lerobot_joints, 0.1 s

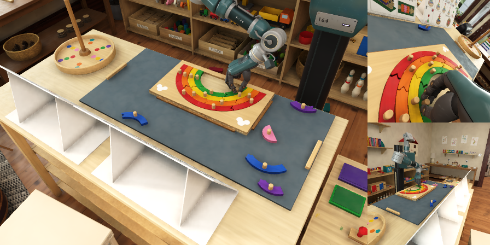R joints 98 50 -118 136 58 -103 150, 398 -200 44, 2 1 -100, 47 -88 0, 6, tips 15 34 125, 24 55 126, 7 56 126, -9 40 63, -21 39 57. Torso joints 582. Base. Camera 1189 148 780, -54 -42 -73, -56 83 -6
{"j1.pos": 98.2, "j2.pos": 50.0, "j3.pos": -118.0, "j4.pos": 135.8, "j5.pos": 57.5, "j6.pos": -102.9, "j7.pos": 149.8, "grip.pos": 7, "thumb_x.pos": 14.9, "thumb_y.pos": 34.0, "thumb_z.pos": 124.6, "index_x.pos": 24.2, "index_y.pos": 55.0, "index_z.pos": 125.8, "middle_x.pos": 6.7, "middle_y.pos": 55.7, "middle_z.pos": 125.7, "ring_x.pos": -9.5, "ring_y.pos": 40.3, "ring_z.pos": 62.9, "little_x.pos": -21.0, "little_y.pos": 39.2, "little_z.pos": 57.0, "t1.pos": 582.2, "forward.pos": 0.0, "left.pos": 0.0, "turn_left.pos": 0.0}

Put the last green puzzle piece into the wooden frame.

{"j1.pos": 98.1, "j2.pos": 50.0, "j3.pos": -118.0, "j4.pos": 135.7, "j5.pos": 57.5, "j6.pos": -102.8, "j7.pos": 149.8, "grip.pos": 9, "thumb_x.pos": 15.0, "thumb_y.pos": 32.3, "thumb_z.pos": 124.7, "index_x.pos": 24.2, "index_y.pos": 56.5, "index_z.pos": 125.9, "middle_x.pos": 6.7, "middle_y.pos": 57.1, "middle_z.pos": 125.7, "ring_x.pos": -9.5, "ring_y.pos": 40.4, "ring_z.pos": 62.6, "little_x.pos": -20.7, "little_y.pos": 39.3, "little_z.pos": 57.0, "t1.pos": 582.2, "forward.pos": 0.0, "left.pos": 0.1, "turn_left.pos": 0.0}
